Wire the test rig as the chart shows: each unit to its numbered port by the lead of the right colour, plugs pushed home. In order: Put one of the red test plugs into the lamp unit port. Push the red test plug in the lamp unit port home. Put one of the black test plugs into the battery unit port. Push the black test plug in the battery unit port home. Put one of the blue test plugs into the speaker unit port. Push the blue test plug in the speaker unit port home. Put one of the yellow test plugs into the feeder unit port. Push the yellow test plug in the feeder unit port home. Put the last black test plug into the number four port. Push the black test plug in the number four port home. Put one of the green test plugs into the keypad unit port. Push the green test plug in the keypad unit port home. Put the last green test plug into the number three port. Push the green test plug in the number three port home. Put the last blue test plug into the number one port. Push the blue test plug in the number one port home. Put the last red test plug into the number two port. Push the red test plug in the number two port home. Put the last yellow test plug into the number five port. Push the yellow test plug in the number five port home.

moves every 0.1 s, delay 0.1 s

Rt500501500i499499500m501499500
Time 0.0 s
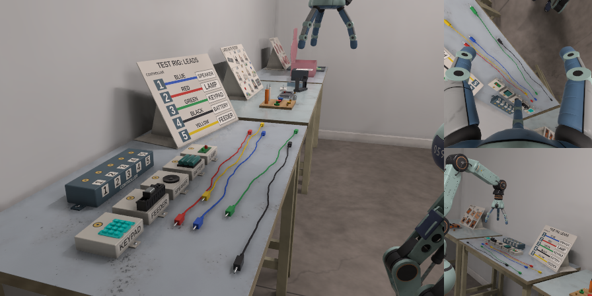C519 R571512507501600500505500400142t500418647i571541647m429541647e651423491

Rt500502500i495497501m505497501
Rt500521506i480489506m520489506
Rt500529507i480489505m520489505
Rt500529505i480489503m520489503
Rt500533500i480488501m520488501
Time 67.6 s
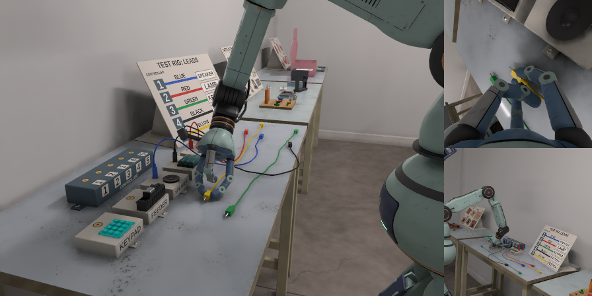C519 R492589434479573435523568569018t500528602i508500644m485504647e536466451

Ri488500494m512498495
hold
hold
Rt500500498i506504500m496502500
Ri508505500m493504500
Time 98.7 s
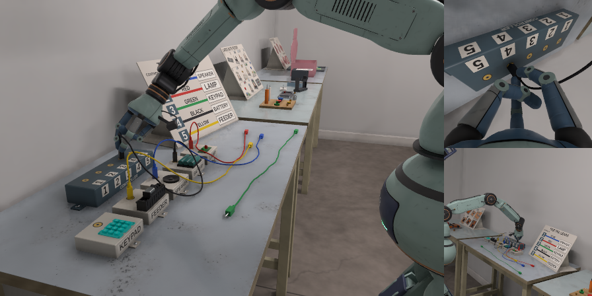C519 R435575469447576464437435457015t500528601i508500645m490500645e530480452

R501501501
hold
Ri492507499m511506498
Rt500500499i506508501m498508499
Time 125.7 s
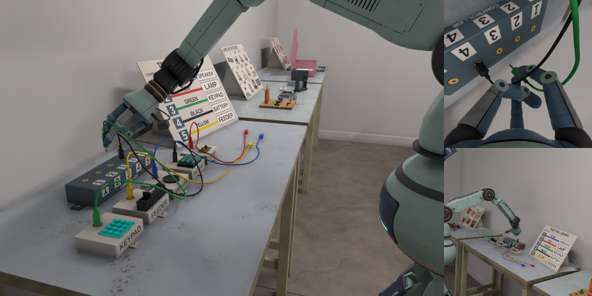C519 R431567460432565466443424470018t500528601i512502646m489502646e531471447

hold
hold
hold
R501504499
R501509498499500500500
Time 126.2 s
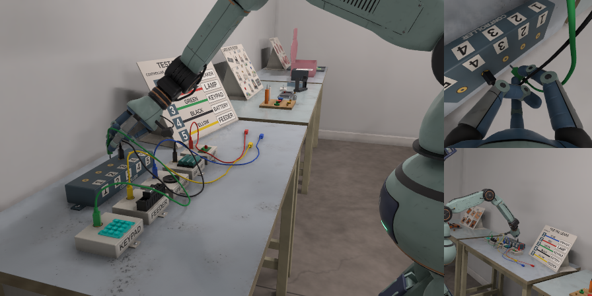C519 R433570459432565466442424470018t500528601i512502646m489502646e530472447

R500510498
R500509499
R500508500
R500507500
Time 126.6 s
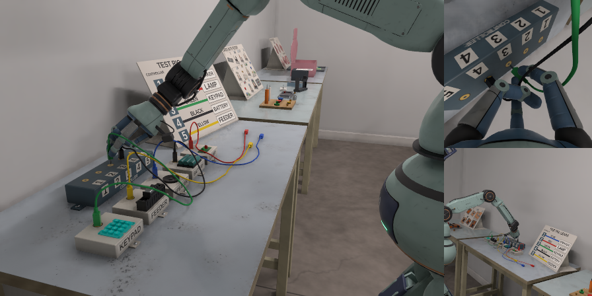C519 R433574459432564465442424471018t500528601i512502646m489502646e530474448

R500507500
R501508500
R501507500
hold
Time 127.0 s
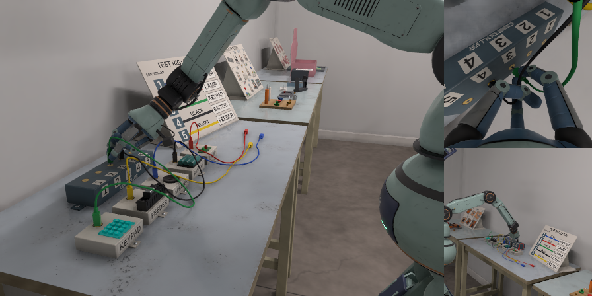C519 R433576459432564465443423471018t500528601i512503646m489504646e529476448

hold
hold
Ri508505499m492505499
hold
Rt500500501i508504499m492504499
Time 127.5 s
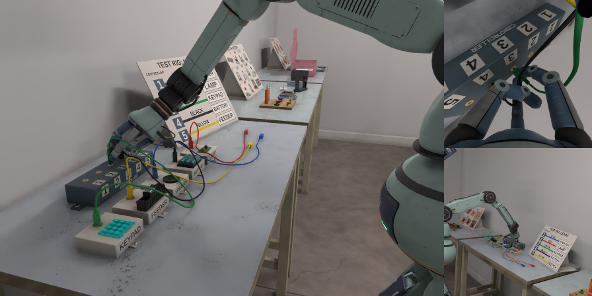C519 R434577459432564465443423471023t500528601i514506645m486506645e529476448

Ri507504500m492504500
R500500500t500500501i502502501m498502501
Ri499502502m501501502
hold
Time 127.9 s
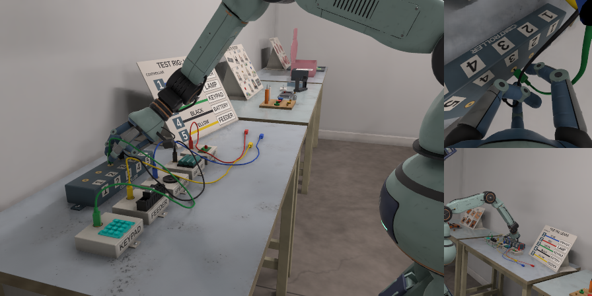C519 R433578459432564465442423471034t500529602i521510646m479510646e529476448

hold
hold
R499495499502500495500i499500500m501500500
R498490499505499491500
R497488499506499490500
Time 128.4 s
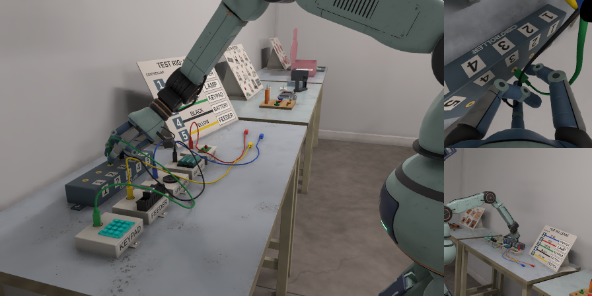C519 R433577459434567466440425470032t500529602i519511647m481510647e529476448

R498489499505500491500
R499493500503500494500
hold
hold
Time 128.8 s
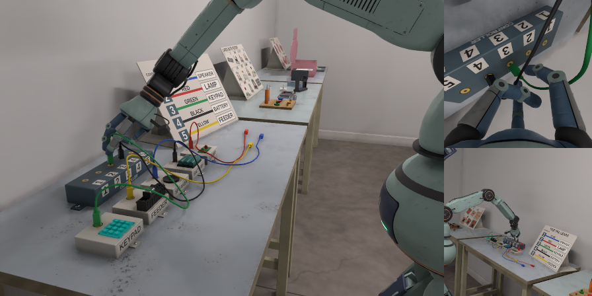C519 R433573458443576470432435465031t500529602i518510647m482510647e529472445

hold
Ri492495500m508496500
Ri490494499m510494499
Ri489494498m511494498
Ri491495497m509495497
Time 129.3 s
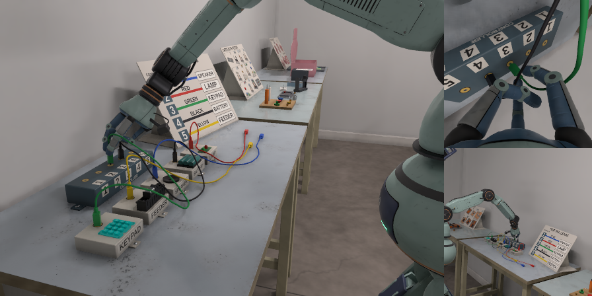C519 R433573458443577470432436465023t500529602i513507647m487507647e529472445

Ri490495496m510495496
Ri486493494m514493493
Ri485494493m516494492
Ri482495490m518496490
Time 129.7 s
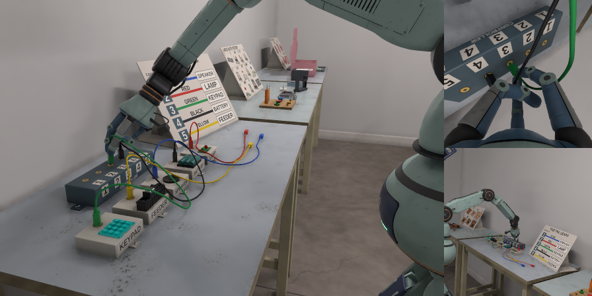C519 R433573458443577470432436465016t500528602i509503646m491503646e529472445

Ri480497488m520497488
Ri479499488m521499488
hold
hold
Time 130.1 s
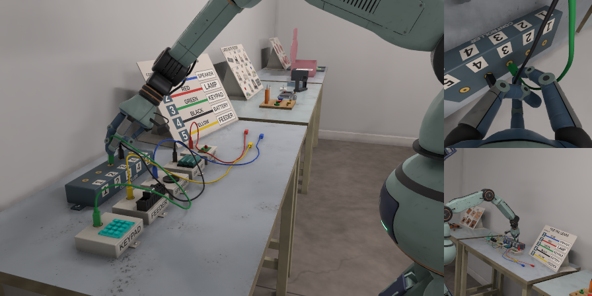C519 R433573458443577470432436465015t500528602i508503646m491503646e529472445

R500504500
R500507500
R500509500
R500511500
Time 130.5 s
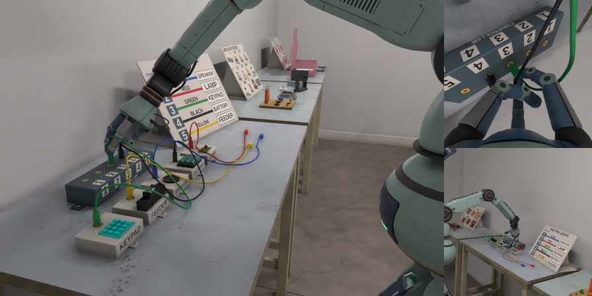C519 R433573458443576470432435465017t500529602i508506646m491506646e529473445

R500513500
R500514500i494494497m507493497
Ri491488494m511488494
Ri489484491m510485493
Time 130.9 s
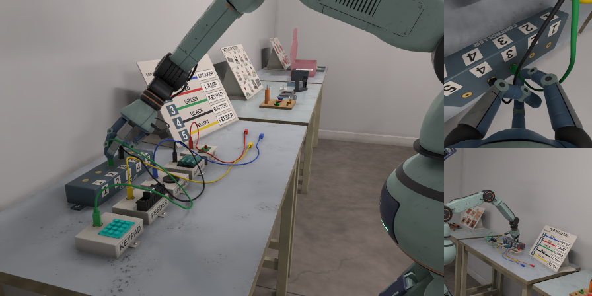C519 R433576459442576470433435465019t500529602i509508647m491508647e528474445

R499506499i489482490m511485492
R499503499t500499498i488482488
R500501499i487484488
R500500499
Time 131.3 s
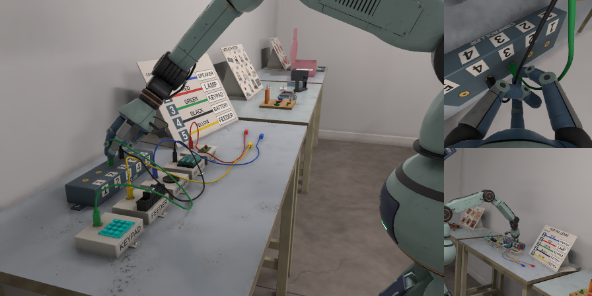C519 R432575458443576470433435465015t500528601i509500645m491502646e528474445

R501500500
hold
hold
hold
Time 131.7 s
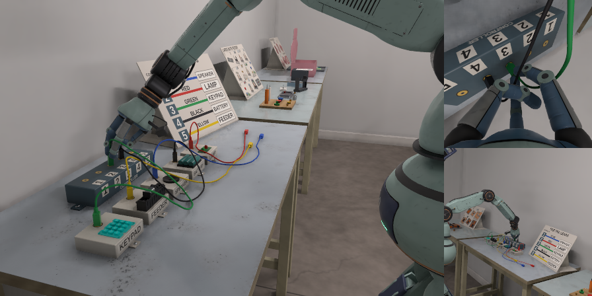C519 R432574458443576470432435465016t500528600i509494643m490499646e528474444

Rt500501502i507505501m496502499
Ri508505500m492505500
Rm492504499
Rt500500499i510506501m492505499
Rt500499498i505508503m496506501
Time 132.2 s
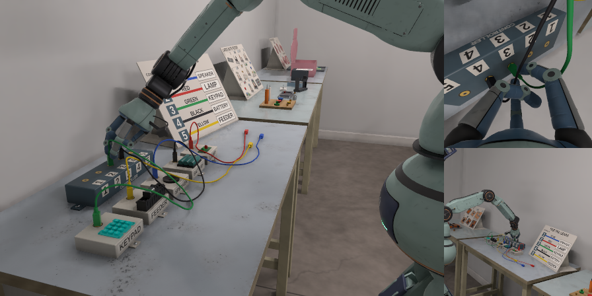C519 R432575458443577470432436465025t500528602i516499643m483503645e528474445

Ri501508503m500505502
Ri497506502m502503502
Rt500500501m502501501
Ri498502500m502501500
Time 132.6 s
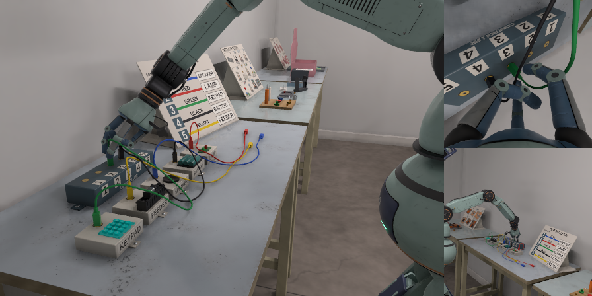C519 R432575458443577470432436465029t500528600i518508646m482509647e528474445

Rt500501502
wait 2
R504489502
R509476505501500500500
R511465506504499497500
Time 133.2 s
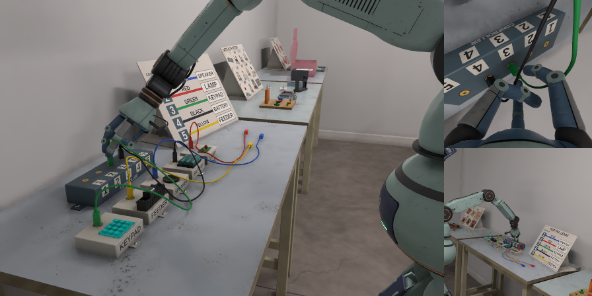C519 R433573458443577470432436465029t500529602i517509646m483510647e529472445

R512460505507497494500
R519460507510494491500
R529465510512493489500
R540478513512493489500
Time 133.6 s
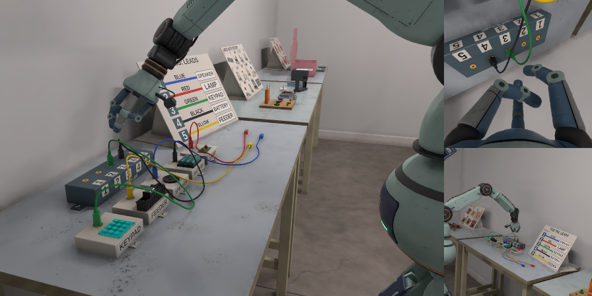C519 R439557461450583475430444456029t500529602i517509646m483510647e535460442

R547492514512494489500
R551498515512494489500
R551500514512493489500
R551500515512493489500
